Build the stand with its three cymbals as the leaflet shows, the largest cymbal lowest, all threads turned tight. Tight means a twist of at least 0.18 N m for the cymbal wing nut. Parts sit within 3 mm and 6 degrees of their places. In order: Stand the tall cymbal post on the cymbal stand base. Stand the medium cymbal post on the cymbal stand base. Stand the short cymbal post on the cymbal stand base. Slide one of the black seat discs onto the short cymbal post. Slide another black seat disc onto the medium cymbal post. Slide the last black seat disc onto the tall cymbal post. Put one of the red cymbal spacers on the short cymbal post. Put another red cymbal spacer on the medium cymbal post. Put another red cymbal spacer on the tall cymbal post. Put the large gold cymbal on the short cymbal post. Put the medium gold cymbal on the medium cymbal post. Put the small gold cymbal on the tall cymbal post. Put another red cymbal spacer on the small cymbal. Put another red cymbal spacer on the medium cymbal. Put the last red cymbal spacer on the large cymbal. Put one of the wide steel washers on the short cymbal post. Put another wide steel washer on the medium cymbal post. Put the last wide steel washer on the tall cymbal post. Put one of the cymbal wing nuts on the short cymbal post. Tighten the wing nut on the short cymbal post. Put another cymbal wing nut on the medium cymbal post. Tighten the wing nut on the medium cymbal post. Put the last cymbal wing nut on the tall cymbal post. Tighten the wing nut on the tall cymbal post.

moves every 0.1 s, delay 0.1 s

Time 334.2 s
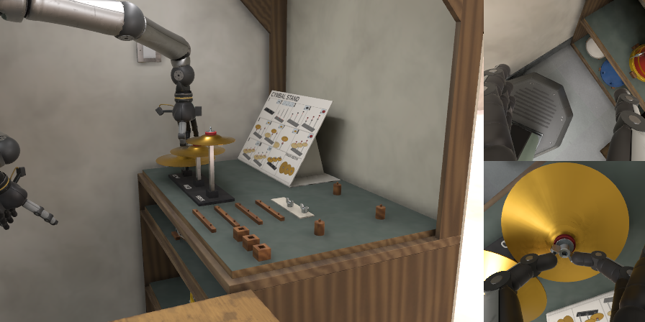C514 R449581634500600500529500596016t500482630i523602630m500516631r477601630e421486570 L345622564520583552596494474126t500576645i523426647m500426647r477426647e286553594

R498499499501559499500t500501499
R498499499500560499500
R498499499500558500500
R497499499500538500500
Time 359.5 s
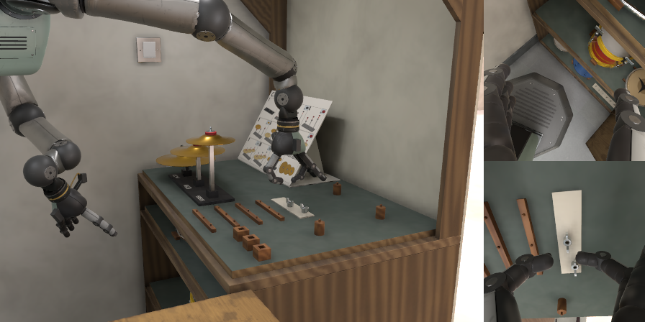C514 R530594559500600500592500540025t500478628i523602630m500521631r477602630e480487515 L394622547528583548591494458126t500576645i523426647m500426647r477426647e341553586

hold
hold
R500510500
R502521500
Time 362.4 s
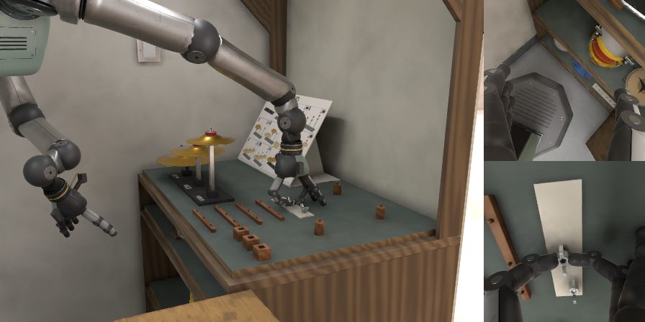C514 R532607559501600500592499539009t500484628i523590639m500511630r477589640e474498525 L394622547528583548591494458126t500576645i523426647m500426647r477426647e341553586

R497486499i500495503r500495503
R496479500500497500500i500498501r500494503
R495475502500492500500i500498501
R494476504500487501500
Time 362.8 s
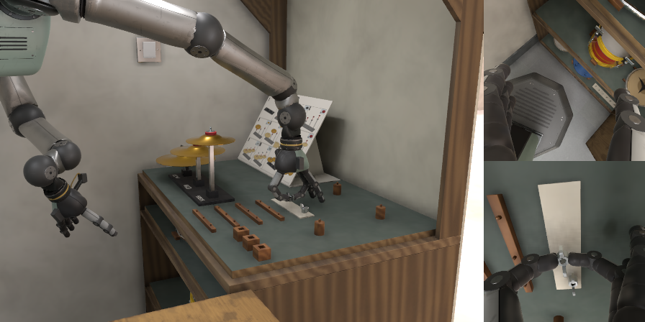C514 R531602559501600500591499542009t500484628i523585642m500511630r477583643e478491519 L394622547528583548591494458126t500576645i523426647m500426647r477426647e341553586

R494476506500483501500r500497501
R494477507500481500500i500498501r500497501
R494478507500481500500
R494478507499481501500
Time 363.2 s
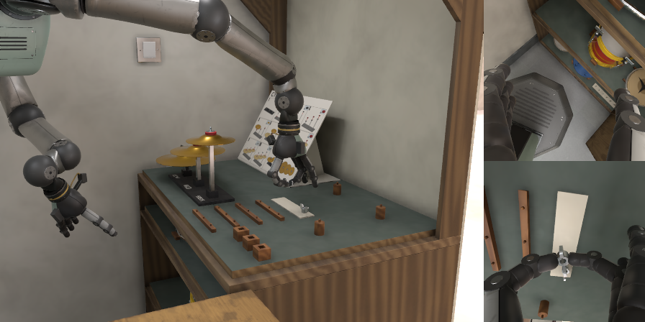C514 R530592562501600501577499564009t500484628i523583643m500511630r477578645e481483516 L394622547528583548591494458126t500576645i523426647m500426647r477426647e341553586

R494478507499481501500
R494478507500481500500e502480502
R494478506500481500500e501480501
R494477507500481501500
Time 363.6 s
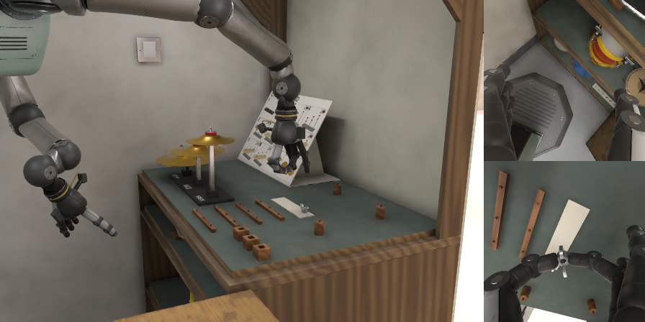C514 R528583565500600500555500583009t500484628i523582644m500511630r477578645e481475516 L394622547528583548591494458126t500576645i523426647m500426647r477426647e341553586

R494478507500481501500
R494478507500481500500e500491500
R494478507500481500500
R494477507500482500500
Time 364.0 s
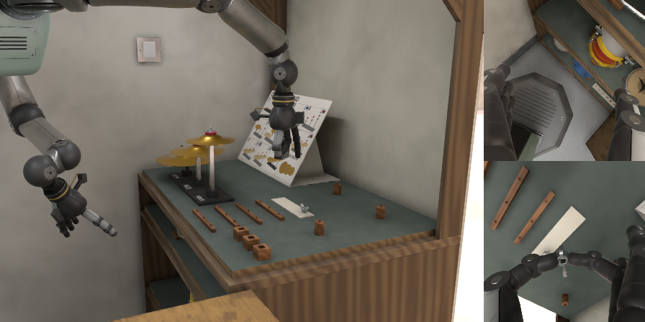C514 R526574568500600500529500596009t500484628i523582644m500511630r477578645e482470515 L394622547528583548591494458126t500576645i523426647m500426647r477426647e341553586

R494477507500481500500
R494478506500481500500
R494478507500481500500
R494478507500482501500
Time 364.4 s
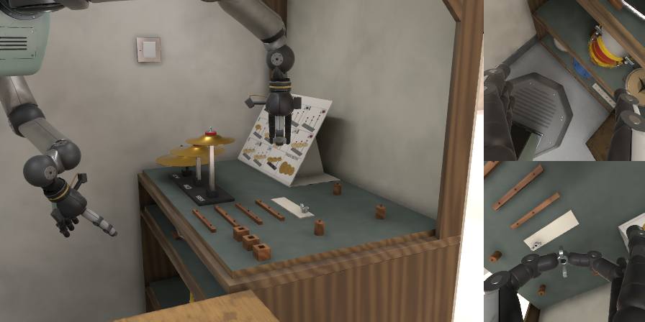C514 R524565571500600500501500600009t500484628i523582644m500511630r477578645e481463515 L394622547528583548591494458126t500576645i523426647m500426647r477426647e341553586

R494478507499481501500
R494478507499481500500
R494477508500481500500e498491502
R494477507500481500500e498492502
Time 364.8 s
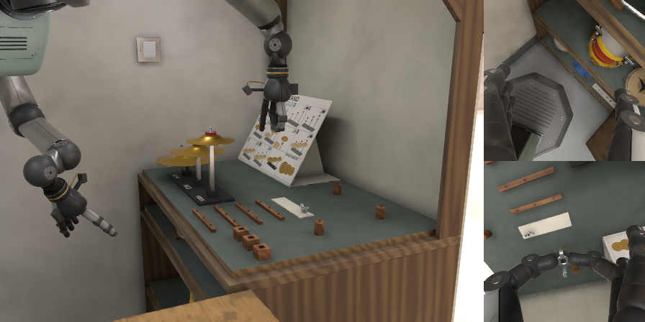C514 R522556574500600500473500596009t500484628i523582644m500511630r477578645e481457516 L394622547528583548591494458126t500576645i523426647m500426647r477426647e341553586

R495478506500481500500e497489504
R495479507500482500500e496487506
R495482506500484500500e496488507
R495487504500489500500
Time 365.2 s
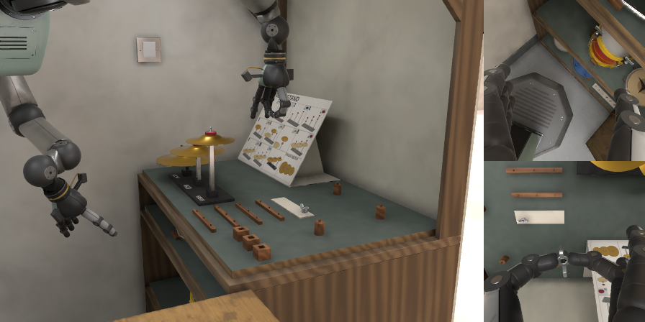C514 R520547576500600500448500585009t500484628i523582644m500511630r477578645e479452517 L394622547528583548591494458126t500576645i523426647m500426647r477426647e341553586

R497493502
hold
hold
hold
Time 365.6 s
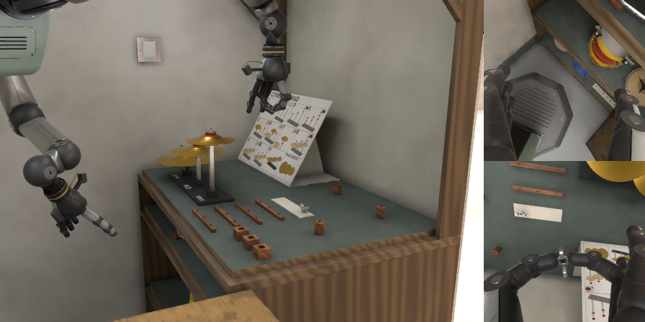C514 R520544577500600500442500581009t500484628i523582644m500511630r477578645e479451518 L394622547528583548591494458126t500576645i523426647m500426647r477426647e341553586

hold
hold
B496507500
B488518500
B480530500
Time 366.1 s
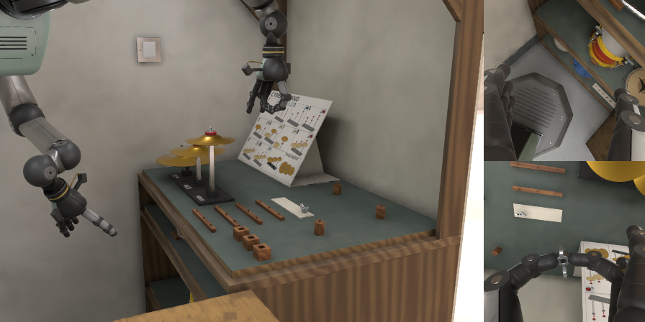C514 R519545577500600500442500581009t500484628i523582644m500511630r477578645e475451518 L393622547528583548591494458126t500576645i523426647m500426647r477426647e337553587

B474540500
B470547500
R496498500 B468549500
B468547500
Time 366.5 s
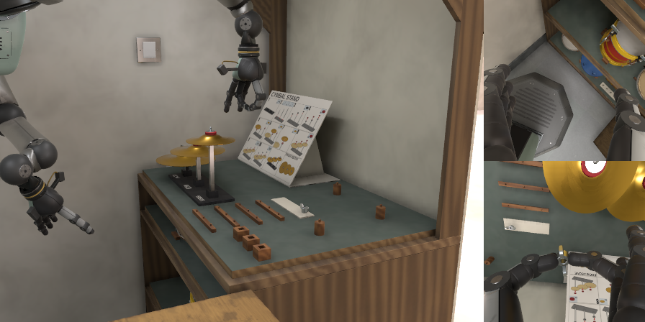C514 R496544583501600500442500581009t500484628i523582644m500511630r477578645e453450523 L371622552528583548591493458126t500576645i523426647m500426647r477426647e314553593

B472542500
B478534500
B485524500
B492511500
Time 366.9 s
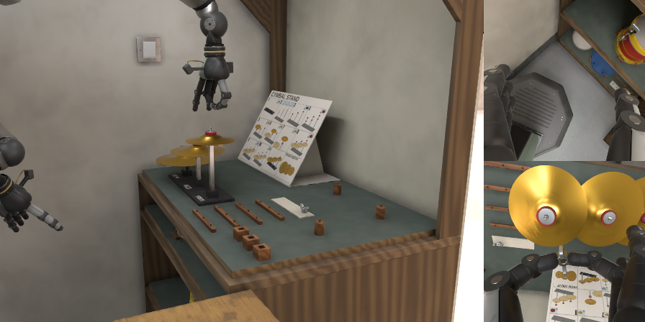C514 R476544587501600500442500582009t500484628i523582644m500511630r477578645e435451528 L351622557529583548590493458126t500576645i523426647m500426647r477426647e297553596

hold
hold
hold
hold
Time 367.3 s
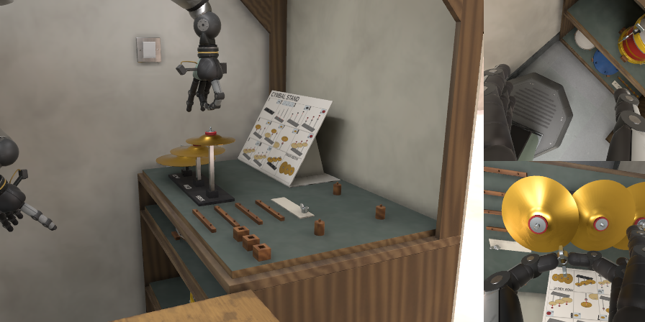C514 R476545587500600500442500582009t500484628i523582644m500511630r477578645e434451528 L350622557528583548590494458126t500576645i523426647m500426647r477426647e296553596

hold
hold
hold
hold
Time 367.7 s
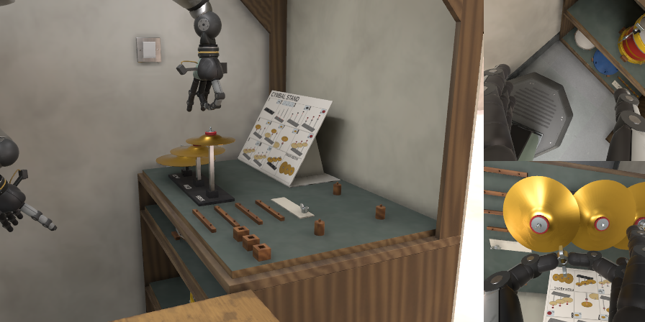C514 R475544587500600500442500581009t500484628i523582644m500511630r477578645e434451528 L349622557528583548591493458126t500576645i523426647m500426647r477426647e296553596

hold
R497501502500493500500
R494502505500486500500
R493502507500482500500
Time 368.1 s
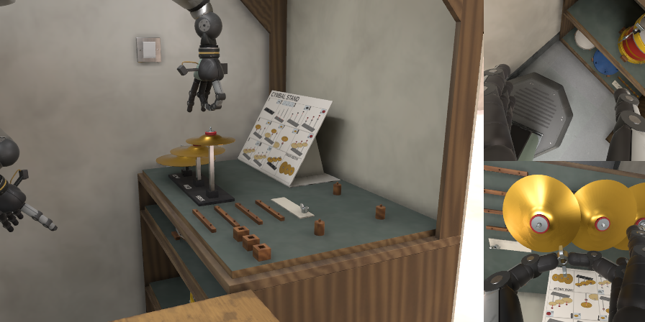C514 R475545588500600500437500577009t500484628i523582644m500511630r477578645e434451528 L350622557528583548590494458126t500576645i523426647m500426647r477426647e296553596

R494503506500482500500
R495504506500482500500e499505507
R495504506500481500500e500508506
R495504506500481500500e499505506
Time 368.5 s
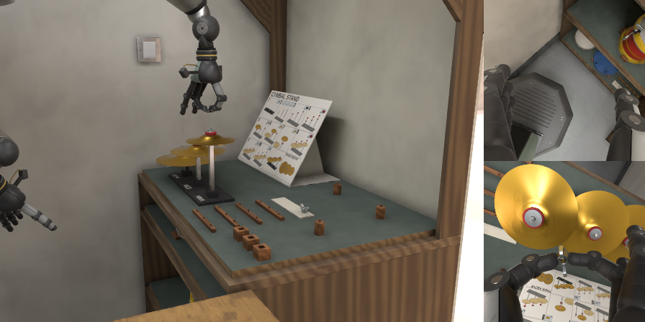C514 R473547590500600500418500557009t500484628i523582644m500511630r477578645e434452531 L350622557528583548590494458126t500576645i523426647m500426647r477426647e296553596

R494503507500481500500
R493503507500481500500e498503507
R494503506500482500500t500508497i500499500m500486492e499506506
R494504506500481500500
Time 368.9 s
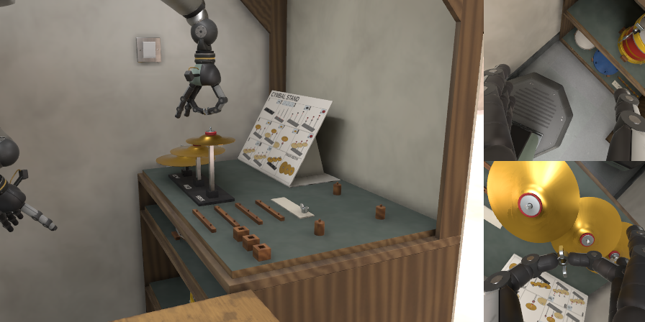C514 R471549593500600500405500532009t500484628i523582644m500511630r477578645e433453533 L350622557528583548591494458126t500576645i523426647m500426647r477426647e296553596

R494504506500481500500i500498501
R494504506500482500500i500497501e499506506
R494503507500482500500e499508507
R495504506500481500500
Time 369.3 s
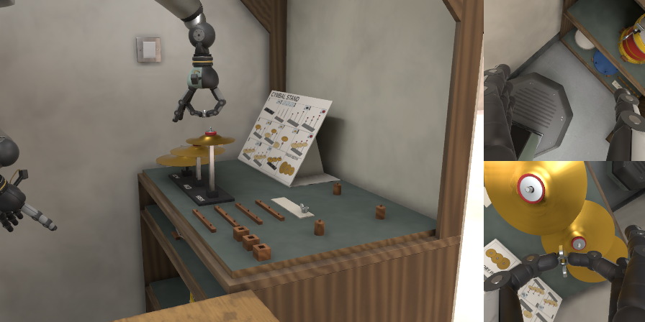C514 R469551596500600500400500504009t500484628i523579645m500511630r477578645e433455535 L350622557528583548590494458126t500576645i523426647m500426647r477426647e296553596

R495504506500481500500
R494503506500482500500e498505507
R494503507500482500500e498507508
R494504506500481500500
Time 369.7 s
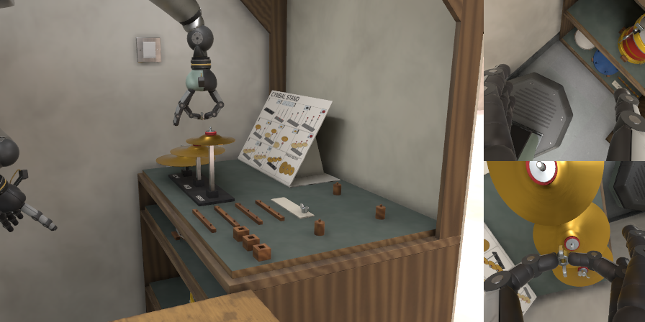C514 R467554599500600500403500476009t500484628i523578645m500511630r477578645e432456538 L350622557528583548590494458126t500576645i523426647m500426647r477426647e296553596

R494504506500481500500
R494504506500481500500e498506507
R494503507500482499500e498506507
R494504506500482500500e498504506
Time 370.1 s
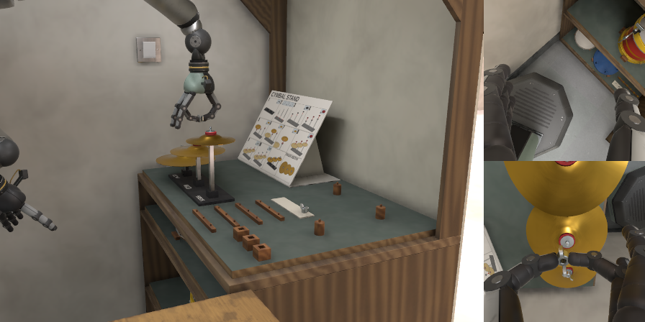C514 R466556602500600500414500450009t500484628i523578645m500511630r477578645e431458540 L350622557528583548591494458126t500576645i523426647m500426647r477426647e296553596

R495503506500482500500
R495503506500483500500
R495502505500486500500e499506504
R497501502500492500500e500507502
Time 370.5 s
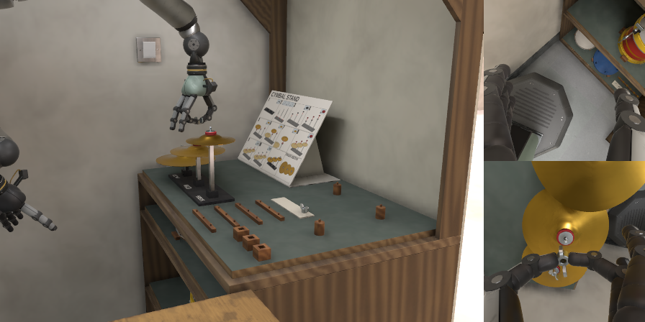C514 R464558604500600500430500429009t500484628i523578645m500511630r477578645e430459543 L350622557528583548590494458126t500576645i523426647m500426647r477426647e296553596

R498500500
hold
hold
R499507496
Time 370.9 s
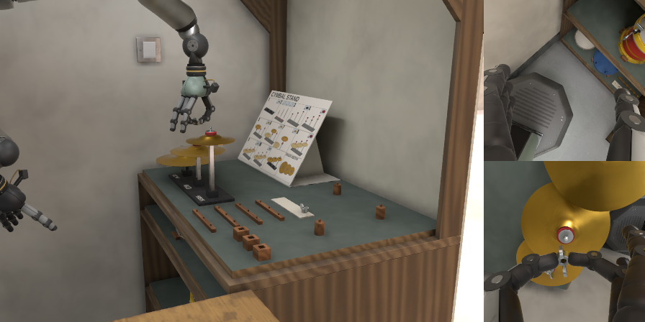C514 R464558605500600500433500426009t500484628i523578645m500511630r477578645e430459543 L350622557528583548590494458126t500576645i523426647m500426647r477426647e296553596

R500514494
R500517494
R499515497
R497511500
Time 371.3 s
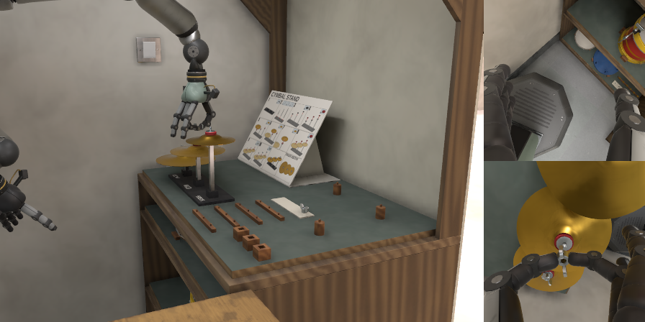C514 R464564603500600500433499426009t500484628i523578645m500511630r477578645e431463542 L350622557528583548591494458126t500576645i523426647m500426647r477426647e296553596

R495507502
R496504502
hold
hold
